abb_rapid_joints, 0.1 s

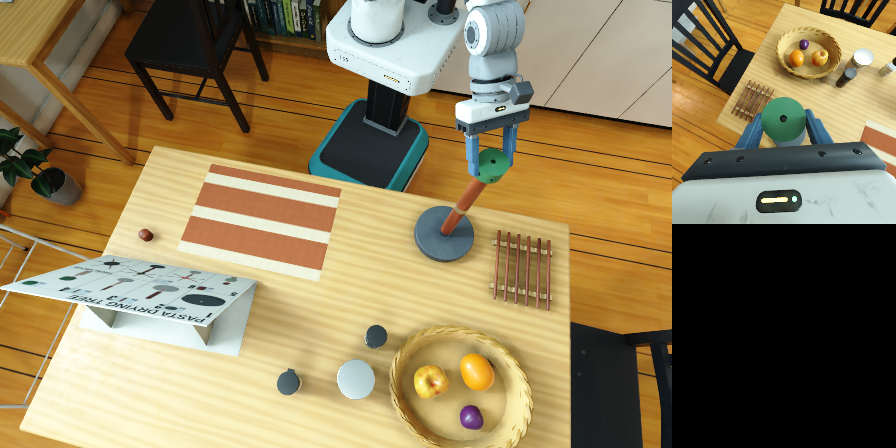R joints -47 14 109 -1 19 1, 475 438 1118, 43 44 -79, 72 -69 0, 57. Torso joints 518. Base. Camera 924 382 1719, -32 -20 -93, -50 87 -2
MoveAbsJ [-46.7,14.4,109.0,-0.9,18.7,1.0], vmax, fine, tool0;
g_MoveTo 56.6;
Set_torso [518.4];
Set_base [0.0,0.0,0.0];

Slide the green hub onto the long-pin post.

MoveAbsJ [-46.7,14.8,109.5,-0.9,17.7,1.0], vmax, fine, tool0;
g_MoveTo 46.6;
